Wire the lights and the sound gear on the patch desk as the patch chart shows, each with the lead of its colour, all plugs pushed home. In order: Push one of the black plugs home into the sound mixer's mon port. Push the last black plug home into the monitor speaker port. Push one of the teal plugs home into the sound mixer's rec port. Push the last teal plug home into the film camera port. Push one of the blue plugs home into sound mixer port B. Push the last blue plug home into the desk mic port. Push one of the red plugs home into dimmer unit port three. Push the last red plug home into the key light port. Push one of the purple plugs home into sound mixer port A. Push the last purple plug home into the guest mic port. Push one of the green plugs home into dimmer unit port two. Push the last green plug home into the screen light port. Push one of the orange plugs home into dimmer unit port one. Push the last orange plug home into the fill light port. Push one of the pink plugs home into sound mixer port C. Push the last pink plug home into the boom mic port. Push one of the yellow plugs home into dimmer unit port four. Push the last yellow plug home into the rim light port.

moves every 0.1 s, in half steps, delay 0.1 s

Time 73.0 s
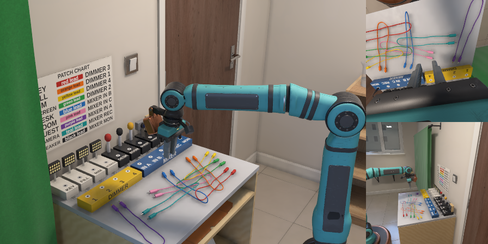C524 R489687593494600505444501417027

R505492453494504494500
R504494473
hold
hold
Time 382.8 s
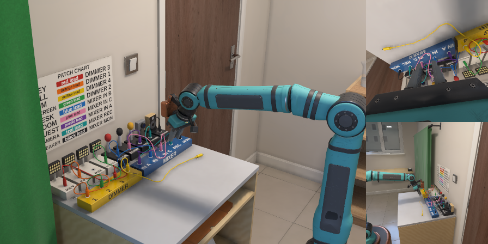C524 R497694648473593526430500429026

R633468563471480467500
R622470560476482468500
R608474552480484470500
R585480541484486477500
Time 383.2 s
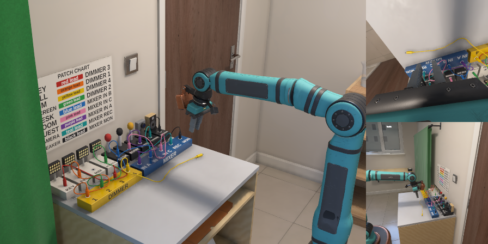C524 R517689658487599510438499422026

R565486531488490481500
R543490521493494488500
R525494511
R512496504499498496500
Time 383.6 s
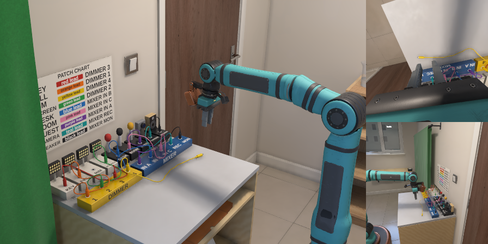C524 R527687663495600502442499418026

R506498501
hold
hold
hold
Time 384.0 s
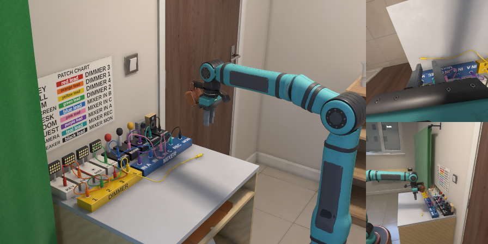C524 R528687664497600502443500418026

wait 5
R501506502498492497500
R499512506495484493500
R497522509492472488500
R494528513493464485500
R493532516492458484500
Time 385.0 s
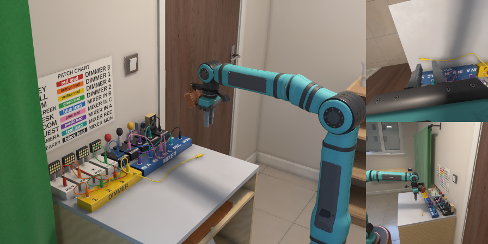C524 R528689665501600499451500413026

R495534516492456481500
R495536518494456481500
R494536517494456479500
R493534517496456480500
